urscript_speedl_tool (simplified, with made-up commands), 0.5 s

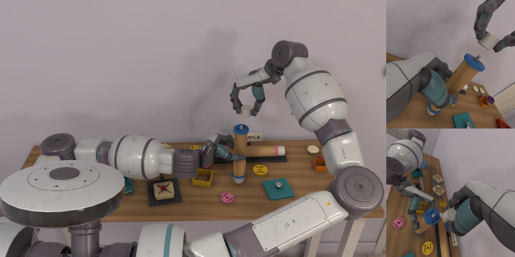R 164 710 1075, -1 100 1, -85 -1 52, 30, tips 21 33 153, 34 83 155, 9 84 154. L 138 873 1040, 88 45 14, 15 1 -99, 36, tips 22 -29 153, 34 -85 154, 9 -86 154. Camera 1015, -2 59 81, 100 3 0

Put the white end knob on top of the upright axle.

right: speedl(in_tool([0.059, -0.003, 0.012, 0.00, 0.00, 0.00]), a=5)
right: rq_move(222)
right: set_thumb([0.000, 0.000, 0.000])
right: set_index([0.000, 0.000, 0.000])
right: set_middle([0.000, 0.000, 0.000])
left: speedl(in_tool([0.000, 0.000, 0.000, 0.00, 0.00, 0.00]), a=5)
left: rq_move(209)
left: set_thumb([0.000, 0.000, 0.000])
left: set_index([0.000, 0.000, 0.000])
left: set_middle([0.000, 0.000, 0.000])
